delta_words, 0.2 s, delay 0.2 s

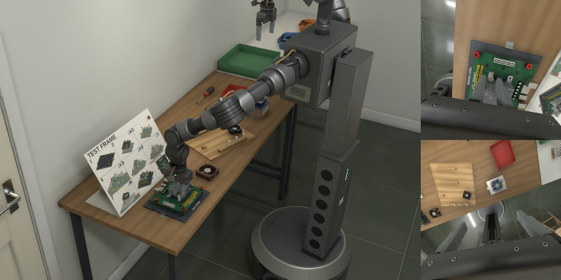R 271 910 2244, 0 100 0, 59 0 80, 110. L -121 1315 1544, 0 100 0, -88 0 48, 22. Base. Camera 1400, 0 56 83, 100 -1 0

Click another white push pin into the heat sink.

R right 1 L right 33 up 17 away 66 tipaway 0 open 4 B500500500
